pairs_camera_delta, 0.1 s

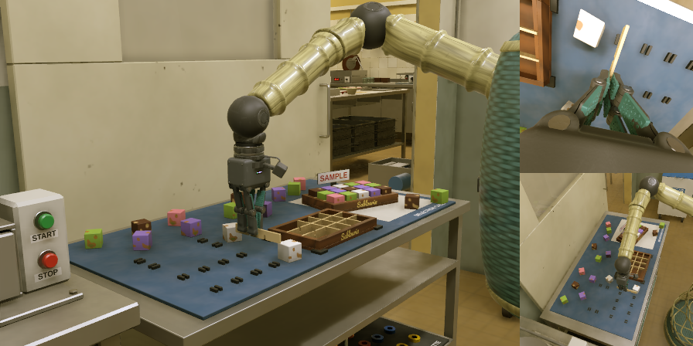R -21 110 1213, 1 98 20, -67 15 -72, 3. Camera 427, -2 -98 -19

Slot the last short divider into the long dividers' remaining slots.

position x=+44 y=-10 z=+49 rotation rx=+0.1 ry=+0.1 rz=-0.5 grip=-3
